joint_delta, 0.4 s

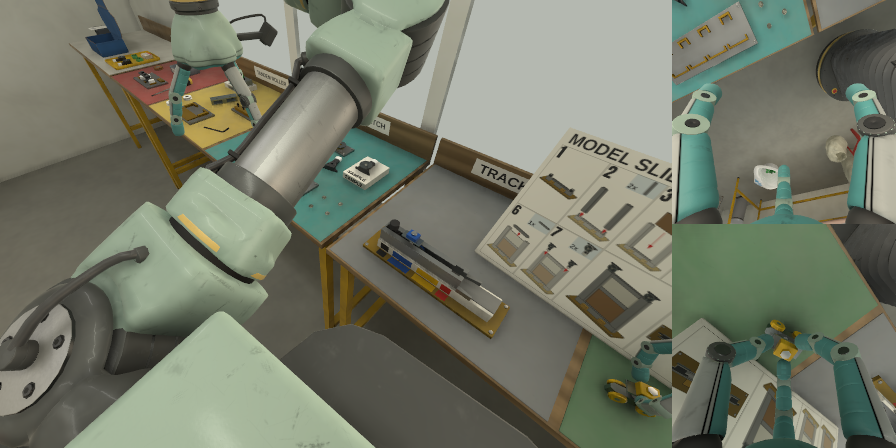R joints 93 54 -98 114 -122 101 112, 448 -271 856, 0 0 -100, -11 99 0, 29, tips 0 -22 147, 20 12 147, -20 11 147. L joints 112 -6 72 104 16 130 118, 339 470 1102, 0 0 -100, 0 -100 0, 142, tips 0 82 147, 71 -41 147, -71 -41 147. Torso joints 291. Base. Camera 89 48 1325, 54 41 -73, 61 -80 0

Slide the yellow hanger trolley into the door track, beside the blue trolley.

R500500500500500500500476t500508500i495497500m506497500 B500500500
